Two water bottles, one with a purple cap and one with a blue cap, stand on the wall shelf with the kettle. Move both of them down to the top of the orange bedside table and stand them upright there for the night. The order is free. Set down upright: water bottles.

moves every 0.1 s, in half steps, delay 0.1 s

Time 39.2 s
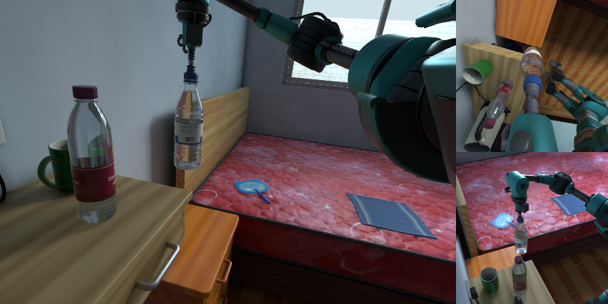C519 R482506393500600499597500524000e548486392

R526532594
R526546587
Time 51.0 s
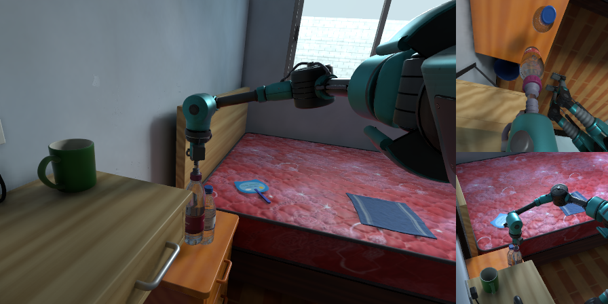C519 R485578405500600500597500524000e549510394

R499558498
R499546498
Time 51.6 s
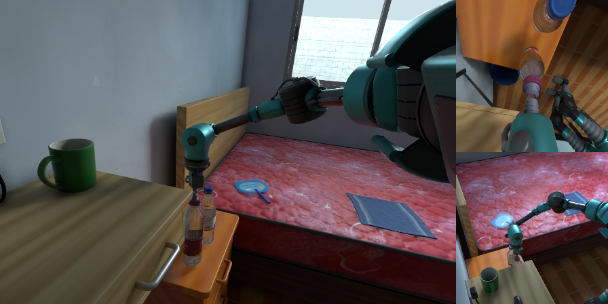C519 R484593404500600500597500524000e546516392

R500500500
hold
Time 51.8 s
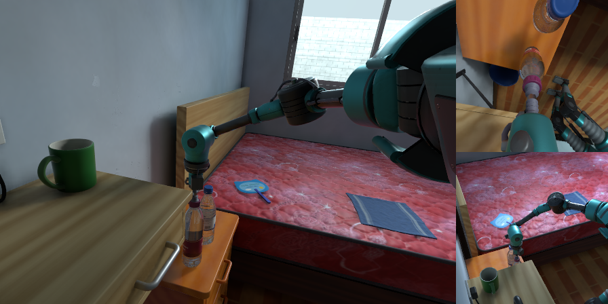C519 R484594404500600500597500524000e545516392

hold
R502504499500500500530
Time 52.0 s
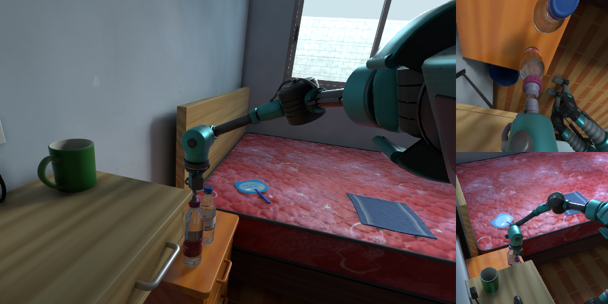C519 R484594404500600500597500524000e545516392

hold
hold
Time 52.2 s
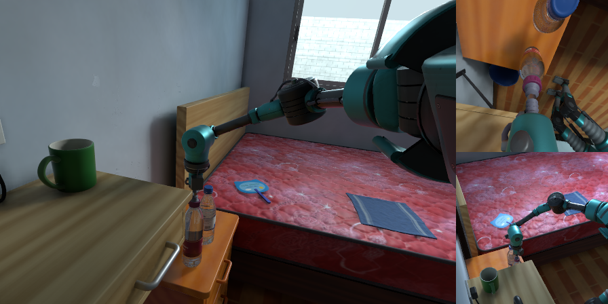C519 R484594404499600500597501524000e545516392

hold
hold
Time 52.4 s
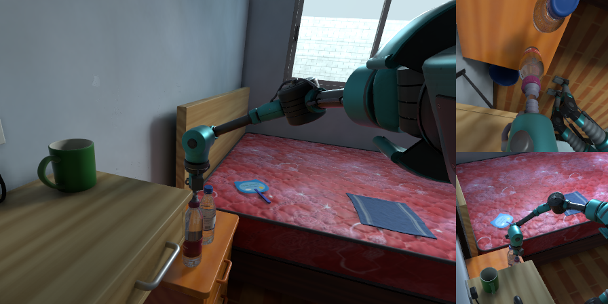C519 R485595404500600500597500524040e545516392

hold
R500492500
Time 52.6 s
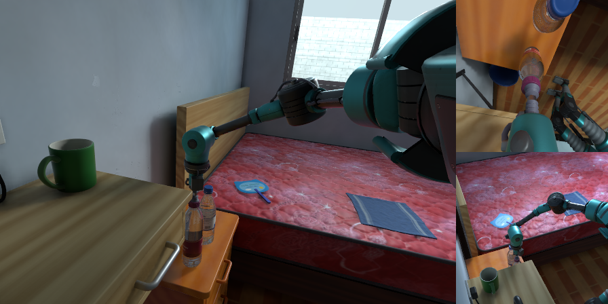C519 R485595404500600500597500524040e545516392

R500478500
R500464500505500504500e513474508
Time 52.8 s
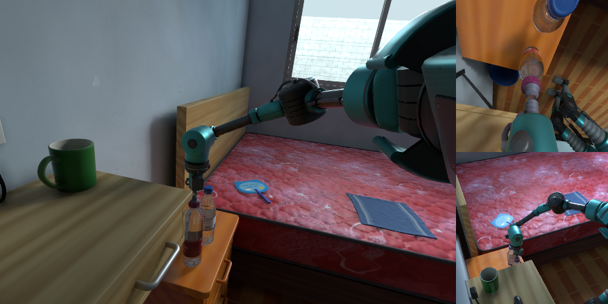C519 R485593404500600500597500524040e546515392

R503454498511500509500
R505450494516500515500
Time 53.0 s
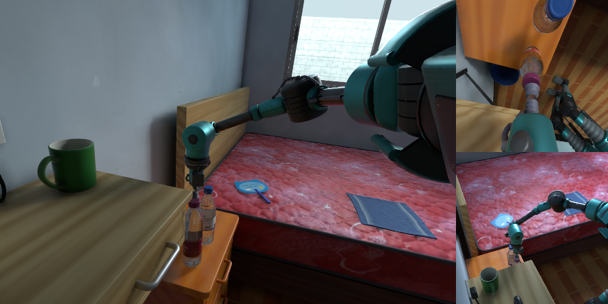C519 R485589404498600503597502524040e549511394

R510452490520500520500
R515456484522500521500
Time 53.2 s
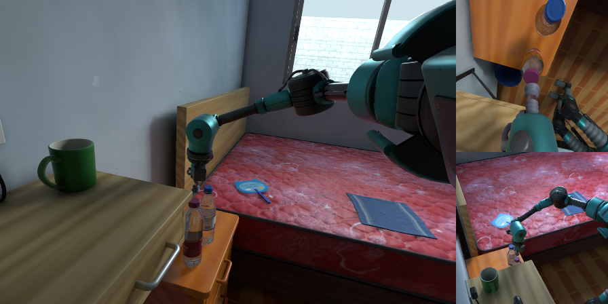C519 R485583403491599510597507525040e555508395

R519460479522500521500
R519464479521500519500
